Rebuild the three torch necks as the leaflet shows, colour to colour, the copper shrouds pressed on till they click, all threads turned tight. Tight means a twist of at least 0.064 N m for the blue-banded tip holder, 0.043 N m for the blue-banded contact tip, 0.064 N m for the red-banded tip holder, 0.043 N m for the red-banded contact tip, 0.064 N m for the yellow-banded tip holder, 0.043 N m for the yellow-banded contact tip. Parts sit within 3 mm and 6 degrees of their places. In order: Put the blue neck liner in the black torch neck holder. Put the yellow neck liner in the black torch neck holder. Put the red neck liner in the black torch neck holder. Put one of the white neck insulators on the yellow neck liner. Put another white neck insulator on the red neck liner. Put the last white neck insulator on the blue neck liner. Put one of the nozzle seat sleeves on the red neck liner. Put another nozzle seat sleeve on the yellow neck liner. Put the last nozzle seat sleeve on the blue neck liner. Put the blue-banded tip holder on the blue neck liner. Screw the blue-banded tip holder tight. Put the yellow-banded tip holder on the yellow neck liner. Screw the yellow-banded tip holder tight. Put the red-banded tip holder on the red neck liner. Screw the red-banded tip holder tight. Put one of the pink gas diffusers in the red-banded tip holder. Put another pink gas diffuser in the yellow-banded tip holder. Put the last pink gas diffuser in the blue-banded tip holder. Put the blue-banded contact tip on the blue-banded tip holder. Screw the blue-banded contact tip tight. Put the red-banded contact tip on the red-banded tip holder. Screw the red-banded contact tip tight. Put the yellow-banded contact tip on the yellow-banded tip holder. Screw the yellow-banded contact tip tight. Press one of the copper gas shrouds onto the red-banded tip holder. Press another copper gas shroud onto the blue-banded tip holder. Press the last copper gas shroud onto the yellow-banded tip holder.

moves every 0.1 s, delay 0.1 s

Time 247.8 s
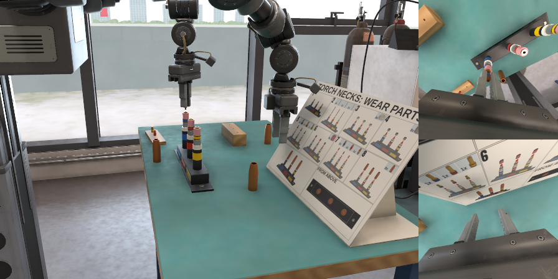C518 R549574477500600500515500401046e510476437 L482560518500600500452500412008e475466572

hold
hold
hold
hold
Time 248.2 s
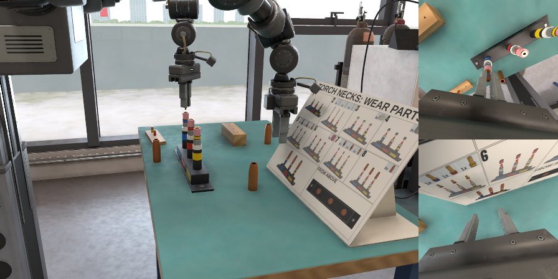C518 R549574477500600500515500401046e510476437 L482560518500600500452500412008e475466572

L499503501
L499507500
L499508500
L500506500
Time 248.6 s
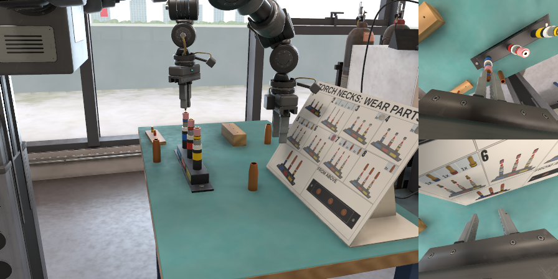C518 R549574477500600500515500401046e510476437 L482562518500600500452500412008e475467572

hold
hold
L499501500500522500500
L499501500500544500500
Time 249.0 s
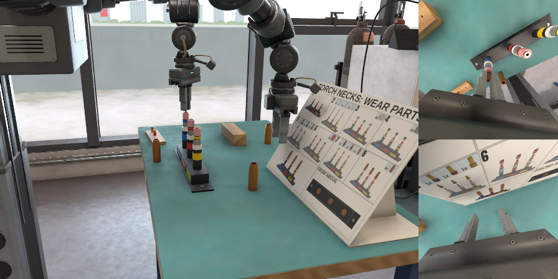C518 R549574477500600500515500401046e510476437 L482563518500600500451500413008e475468572

L499501500500557500500e500493496
L499501500500559500500
L499501500500559500500
L499501500500559500500e500493496
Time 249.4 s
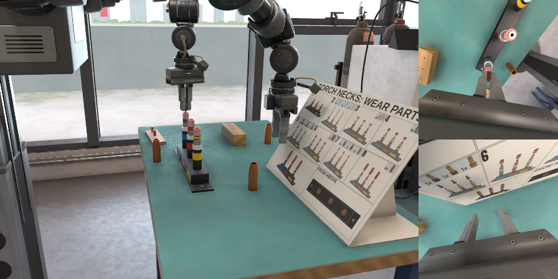C518 R549574477500600500515500401046e510476437 L482563518500600500405500470008e475465572

L499501500500560500500
L499501500500560500500
L499501500500559500500
L499501500500559500500e500493495
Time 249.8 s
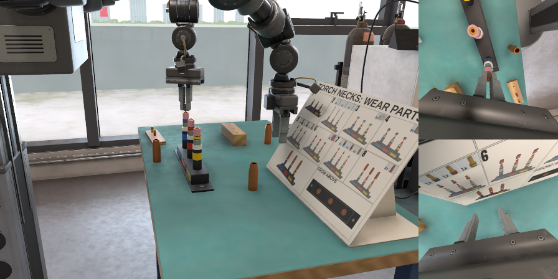C518 R549574477500600500515500401046e510476437 L482563518500600500412500547008e475463570

L499501500500559500500
L499501500500559500500
L499501500500560500500e500492494
L499501500500560500500
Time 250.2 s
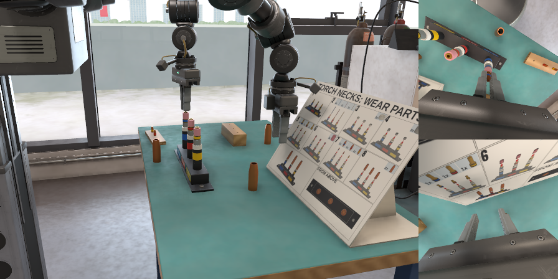C518 R549574477500600500515500401046e510476437 L482563518500600500472500596008e475459569

L499501500500559500500
L499501500500558500500
L499501500500559500500
L499501500500559500500e500492494
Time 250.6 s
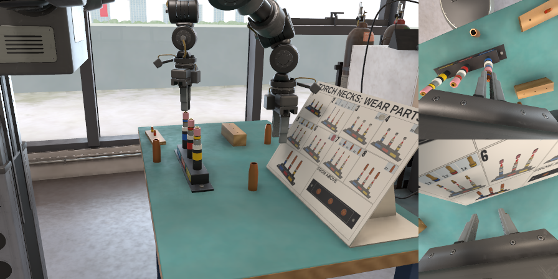C518 R549574477500600500515500401046e510476437 L482563518500600500549500587008e475457567

L499501500500559500500
L499501500500559500500
L499502500500558500500
L499502500500559500500e500493493
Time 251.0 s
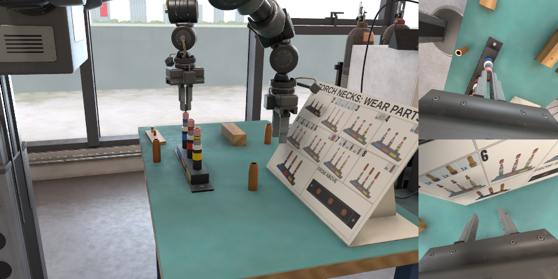C518 R549574477500600500515500401046e510476437 L482563518500600500597500525008e475454565

L499502500500559500500
L499502500500559500500
L499502500500558500500
L499502500500559500500e499493492
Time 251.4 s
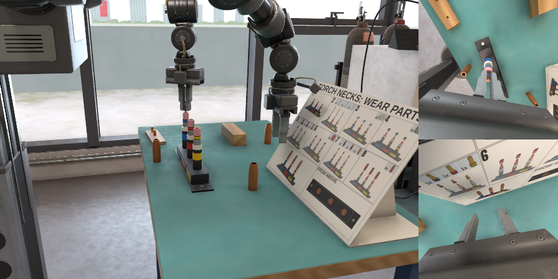C518 R549574477500600500515500401046e510476437 L482563518500600500586500448008e474451563

L499502500500559500500
L499502500501555500500
L499502500501536500500
L499502500500516500500
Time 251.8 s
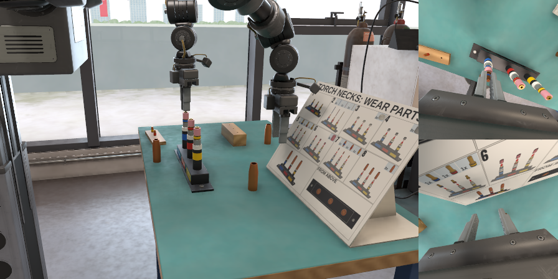C518 R549574477500600500515500401046e510476437 L482563518500600500527500404008e474449560

hold
hold
hold
L499502500500499501510
hold
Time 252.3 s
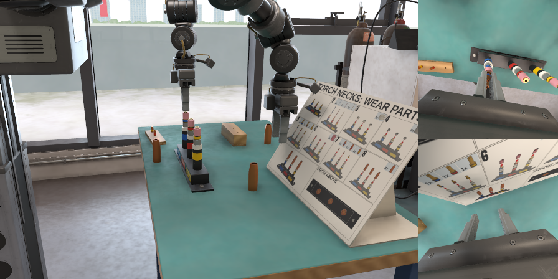C518 R549574477500600500515500401046e510476437 L482563518501600500520500402008e474449560

hold
hold
L501499500500487499500
L500499499500466499500
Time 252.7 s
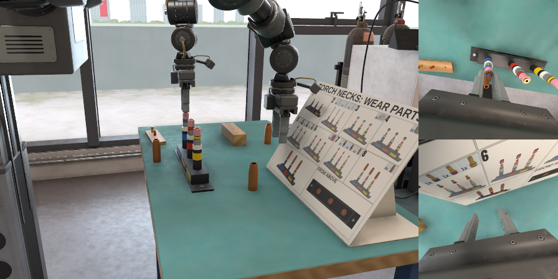C518 R549574477500600500515500401046e510476437 L482564518500600500521500402018e474449560

L500499499500448500500e501505504
L500500500500441500500
L500500501500439500500
L499500500500439500500e501507506
